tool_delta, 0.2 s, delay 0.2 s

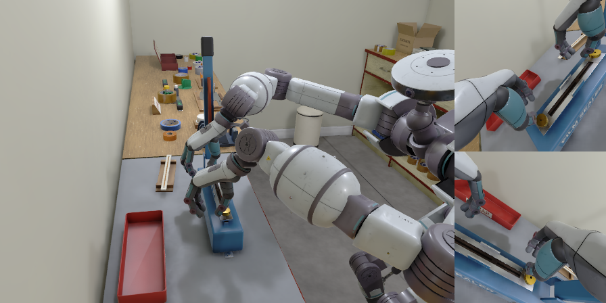R -64 599 1052, 1 100 0, -98 1 -19, 22, tips 18 43 150, 34 86 154, 9 86 155. L -27 598 837, 0 100 1, 98 0 -19, 27, tips 23 -39 151, 34 -86 154, 9 -87 155. Base. Camera 708, 1 45 89, 100 -3 0

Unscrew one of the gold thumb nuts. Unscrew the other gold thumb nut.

R485467501500500500520t504479504i501500500 L515531501500500500512t498512502i500499500m500500500 B500500500
